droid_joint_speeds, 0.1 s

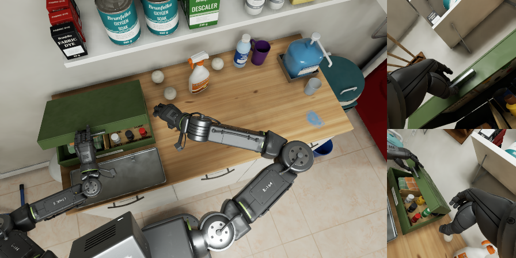R joints 97 73 -93 133 61 -42 41, 482 -161 1190, 29 19 -94, 78 53 35, 53, tips 13 7 105, 18 72 105, 3 72 105, -10 73 102, -23 72 93. L joints 59 49 -94 125 -44 -77 102, 538 121 1115, 87 -6 -48, -48 4 -88, 21, tips 12 -30 103, 17 -80 107, 3 -47 105, -10 -60 102, -23 -75 92. Torso joints 839. Base. Camera 86 -142 2077, 35 -12 -93, -30 -95 1

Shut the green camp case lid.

[0.01, 0.00, 0.00, 0.00, 0.01, -0.01, 0.00, 0.34, 0.000, 0.000, 0.000, 0.000, 0.000, 0.000, 0.000, 0.000, 0.000, 0.000, 0.000, 0.000, 0.000, 0.000, 0.000, -0.46, 0.00, 0.27, -0.05, -0.28, 0.11, -0.04, 0.93, 0.000, 0.000, 0.000, 0.000, 0.000, 0.000, 0.000, 0.000, 0.000, 0.000, 0.000, 0.000, 0.000, 0.000, 0.000, -0.003, 0.000, 0.000, 0.00]
